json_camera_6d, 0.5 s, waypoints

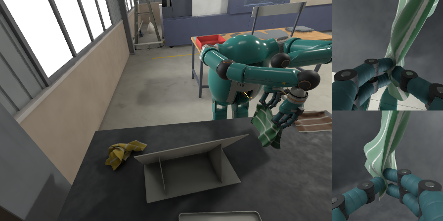R 516 63 732, 11 72 69, 97 -22 8, 0, tips 0 -12 143, 12 2 146, -12 4 145. L 531 -24 845, 13 82 55, -97 21 -9, 0, tips 0 13 144, 12 -1 145, -12 -1 144. Base. Camera 720, -9 -79 -61
{"right": {"position": [0.516, 0.063, 0.732], "rotation": [-0.204, -0.658, 0.724, 0.973, -0.217, 0.077], "gripper": 0.000, "thumb": [0.000, -0.012, 0.143], "index": [0.012, 0.002, 0.146], "middle": [-0.012, 0.004, 0.145]}, "left": {"position": [0.531, -0.024, 0.845], "rotation": [0.188, 0.529, -0.827, -0.974, 0.211, -0.086], "gripper": 0.000, "thumb": [0.000, 0.013, 0.144], "index": [0.012, -0.001, 0.145], "middle": [-0.012, -0.001, 0.144]}, "base": [0.000, 0.000, 0.000]}

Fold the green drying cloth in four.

{"right": {"position": [0.500, 0.053, 0.734], "rotation": [0.082, -0.690, 0.719, 0.987, -0.041, -0.152], "gripper": 0.000, "thumb": [0.000, 0.010, 0.131], "index": [0.012, -0.017, 0.135], "middle": [-0.012, -0.014, 0.135]}, "left": {"position": [0.552, -0.027, 0.833], "rotation": [-0.100, 0.556, -0.825, -0.989, 0.034, 0.143], "gripper": 0.000, "thumb": [0.000, -0.012, 0.130], "index": [0.012, 0.019, 0.134], "middle": [-0.012, 0.016, 0.135]}, "base": [0.000, 0.000, 0.000]}
